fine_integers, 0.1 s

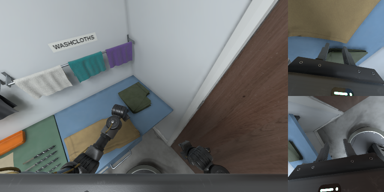R 288 -247 891, 37 3 -93, -84 -42 -35, 46. L 535 151 886, 38 1 -92, 70 65 30, 42. Base. Head 0 50. Camera 127 0 1620, 64 0 -77, 0 -100 0
28804,-24694,89115,-24258,15481,-4427,4592,53529,15120,88597,11620,25275,2441,4232,0,0,0,8,8809

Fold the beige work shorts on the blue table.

28803,-24694,89115,-24257,15483,-4423,4592,54969,14499,88000,9318,26443,2058,4232,-5,0,0,13,8805
